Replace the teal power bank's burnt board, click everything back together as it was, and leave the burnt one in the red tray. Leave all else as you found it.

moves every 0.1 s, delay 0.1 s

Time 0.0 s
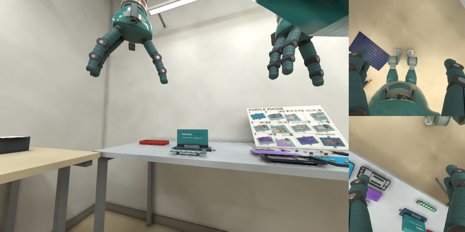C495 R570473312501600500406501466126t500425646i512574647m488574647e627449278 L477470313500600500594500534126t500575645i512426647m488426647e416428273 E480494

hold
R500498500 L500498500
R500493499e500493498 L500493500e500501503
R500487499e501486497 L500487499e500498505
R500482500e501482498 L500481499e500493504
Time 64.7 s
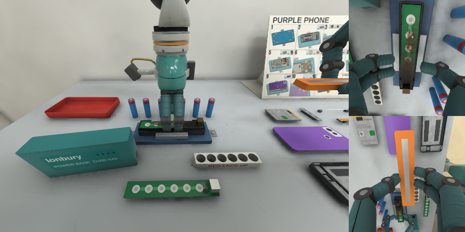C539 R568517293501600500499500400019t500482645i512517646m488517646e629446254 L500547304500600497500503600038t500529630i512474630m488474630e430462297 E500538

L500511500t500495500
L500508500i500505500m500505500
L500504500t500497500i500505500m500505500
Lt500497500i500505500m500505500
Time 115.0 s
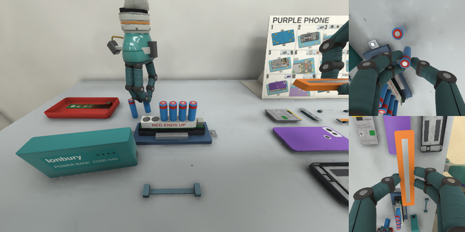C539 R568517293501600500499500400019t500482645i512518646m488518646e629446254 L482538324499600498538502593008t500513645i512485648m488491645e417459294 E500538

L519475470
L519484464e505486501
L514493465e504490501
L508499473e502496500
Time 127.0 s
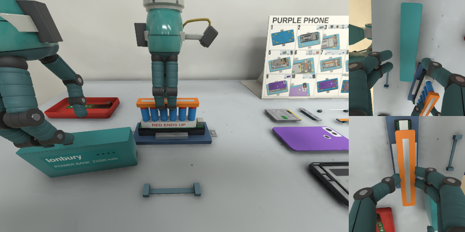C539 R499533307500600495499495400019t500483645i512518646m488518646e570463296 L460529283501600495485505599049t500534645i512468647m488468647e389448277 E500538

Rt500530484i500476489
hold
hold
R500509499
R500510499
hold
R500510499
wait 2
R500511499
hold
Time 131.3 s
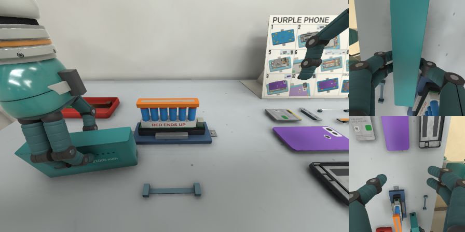C539 R566517294499600495499495400070t500456645i512543646m488543646e628447257 L460544283501600496485504599029t500523645i512477646m488477646e390457280 E500538

hold
hold
hold
L500494500
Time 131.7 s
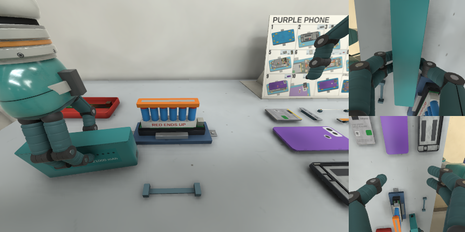C539 R568517293500600495499495400070t500456645i512543646m488543646e629447255 L460544283501600496485504599029t500523645i512477646m488477646e391457280 E500538

L500486500
L500475500
L500465500
L500456500
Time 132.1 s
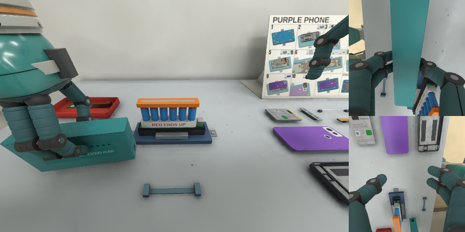C539 R568517293500600495498495400070t500456645i512543646m488543646e629447255 L460536283501600496485504599029t500523645i512477646m488477646e390453279 E500538

L501452500e496470490
L505452503e501471493
L513457507499501500500e510477501
L526473515499503500500
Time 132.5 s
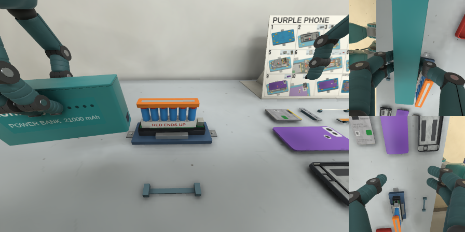C539 R568517293500600495498495400070t500456645i512543646m488543646e629447255 L462516284501600496486504599029t500523645i512477646m488477646e388441275 E500538

L538489521500504500500
L544497524500505500500
L545499524500505500500
L545500524500504500500
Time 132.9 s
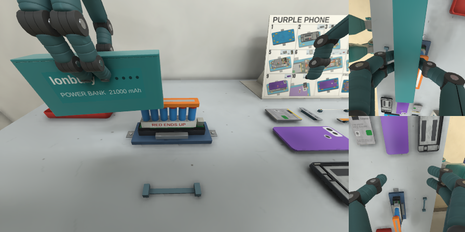C539 R568517293500600495498495400070t500456645i512543646m488543646e628447255 L478511293501600495492505600029t500523645i512477646m488477646e402439284 E500538

L543501523501504500500
L540502522501504500500e540501514
L534503519501504500500
L521507511
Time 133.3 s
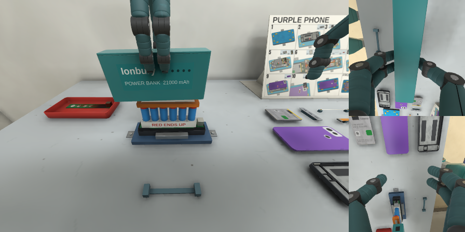C539 R568517293500600495498495400070t500456645i512543646m488543646e628447255 L496511302500600496498504600029t500523645i512477646m488477646e421441293 E500538

L508510504
L501507501500500499500
hold
hold
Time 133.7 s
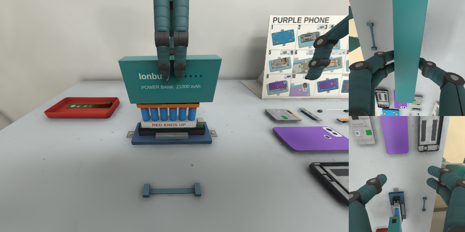C539 R568517293500600495499495400070t500456645i512543646m488543646e629447255 L500514304500600495500505600029t500523645i512477646m488477646e427443295 E500538

L500500500
hold
L500501501500500501500
L500502501499500502500
L501506501
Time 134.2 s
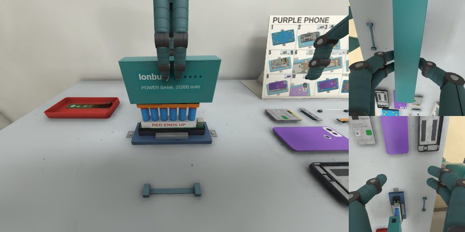C539 R568517293500600495498495400070t500456645i512543646m488543646e629447255 L500515305499600495500504600029t500523645i512477646m488477646e427443295 E500538

L500511500
L500520500
L500527499
L500531500
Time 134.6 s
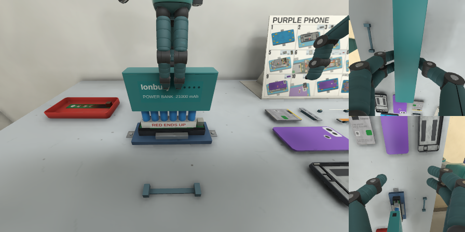C539 R568517293500600495498495400070t500456645i512543646m488543646e629447255 L500521305498600495500505600029t500523645i512477646m488477646e428446295 E500538

L500529500
L500522500
L500515500
L500509500
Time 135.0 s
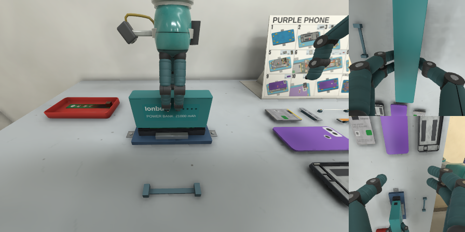C539 R568517293500600495498495400070t500456645i512543646m488543646e629447255 L500532305498600495500505600029t500523645i512477646m488477646e430453296 E500538

L500507500
L500504500
hold
hold
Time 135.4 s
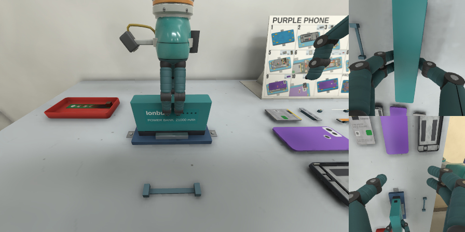C539 R568517293500600495498495400070t500456645i512543646m488543646e629447255 L500535305499600495499505600029t500523645i512477646m488477646e430455297 E500538

L500506500
L500509500
L499513500t500470486i500527489m500527489
L499516499t500469485i500526490m500526490
hold
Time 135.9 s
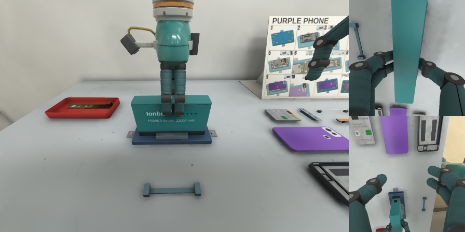C538 R568517293500600495498495400070t500456645i512543646m488543646e629447256 L500536305499600495500505600029t500523644i512476646m488476646e430455297 E500538

hold
L499510500
L499506500
L500502499
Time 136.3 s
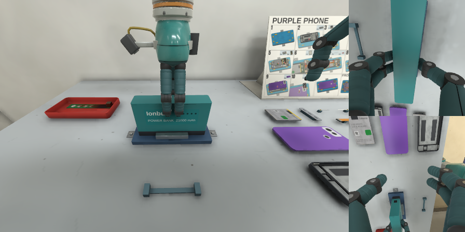C539 R568517293500600495498495400070t500456645i512543646m488543646e629447256 L500535305499600495500505600029t500522644i512476646m488476646e430455297 E500538

L500498499
L500498500
hold
hold
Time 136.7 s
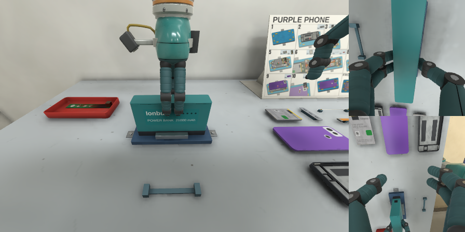C539 R568517293500600495498495400070t500456645i512543646m488543646e629447255 L500535305498600495499505600029t500522644i512476646m488476646e430455297 E500538

hold
L500499500t500477490i500520493m500520493
L500500500t500492497i500507498m500507498
Lt500501500i500499500m500499500
Lt500502500i500498500m500498500
L500495500t500503500i500497500m500497500
L499488500t500503500i500496500m500496500
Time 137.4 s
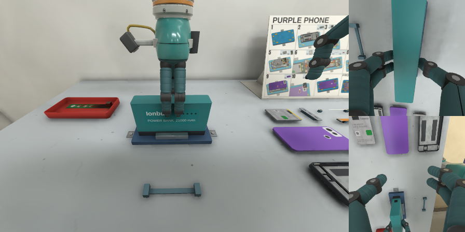C539 R568517293500600495498495400070t500456645i512543646m488543646e629447255 L500535305499600495500505600035t500525644i512474647m488474647e430455297 E500538

L498476499t500512501i500489500m500489500
L495467498t500505501i500496500m500496500
L482468494t500511501i500490500m500490500
L467475490t500516500i500485500m500485500e466480489
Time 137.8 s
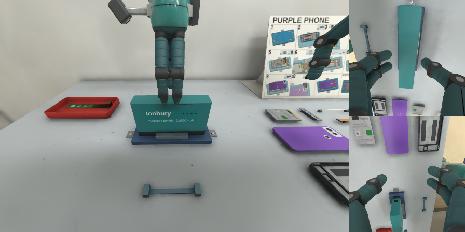C539 R568517293500600495498495400070t500456645i512543646m488543646e628447255 L498523304499600495500505600050t500533645i512467647m488467647e428450296 E500538

L458485487t500524500i500477500m500477500e459484485
L454490485t500519500i500481500m500481500
L453492484
L453494484t500505500
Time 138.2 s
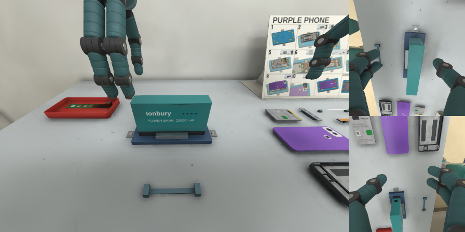C539 R568517293500600495498495400070t500456645i512543646m488543646e629447255 L480517298499600495499505600094t500556646i512445647m488445647e411443289 E500538

L457494486
L463495488
L473497492
L484498495
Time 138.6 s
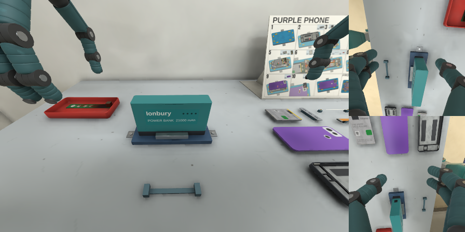C539 R568517293500600495498495400070t500456645i512543646m488543646e629447255 L462514293499600495499505600100t500559646i512442647m488442647e393441279 E500538

L493499498
hold
L500500500
hold
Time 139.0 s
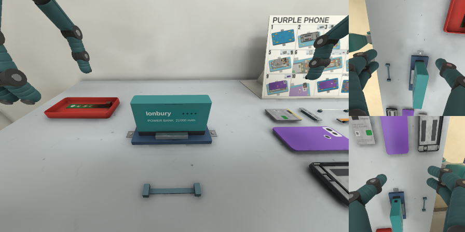C539 R568517293500600495498495400070t500456645i512543646m488543646e629447255 L459514292499600495500505600100t500559646i512442647m488442647e389440275 E500538

hold
hold
hold
hold
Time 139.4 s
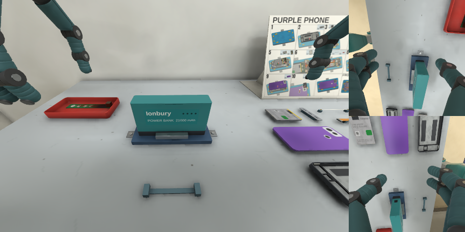C539 R568517293500600495498495400070t500456645i512543646m488543646e629447255 L459514292499600495500505600100t500559646i512442647m488442647e389440275 E500538

hold
hold
hold
hold
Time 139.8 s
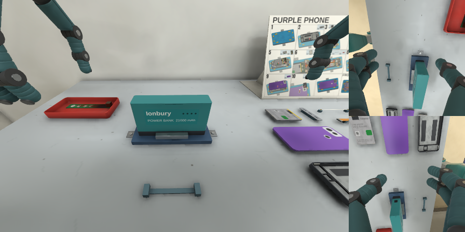C539 R568517293500600495498495400070t500456645i512543646m488543646e629447255 L459514292499600495500505600100t500559646i512442647m488442647e389440275 E500538

done
